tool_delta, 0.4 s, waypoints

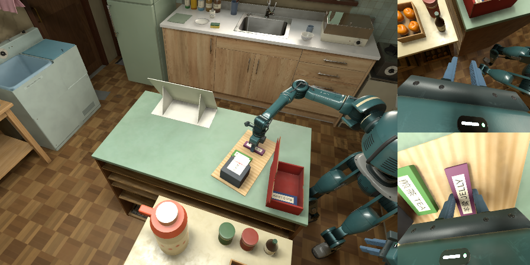R 320 1062 850, -1 100 -1, 60 1 80, 40. L 619 918 269, -37 83 43, 76 0 65, 30. Base. Camera 1945, 0 74 67, 100 1 0

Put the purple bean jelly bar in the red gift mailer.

R500500489500500500496 L500499500 B500500500
